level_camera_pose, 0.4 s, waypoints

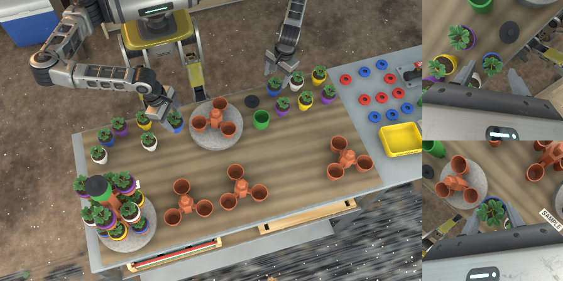R -152 1138 627, 31 94 -12, -35 0 -94, 53. L 202 1215 841, -10 99 -10, -72 0 70, 72. Base. Camera 1325, -2 90 44, 100 3 0
R462785407531594488465500406053 L550804460490599490428500570072 B500500500

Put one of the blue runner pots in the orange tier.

R502790413533594492475501403048
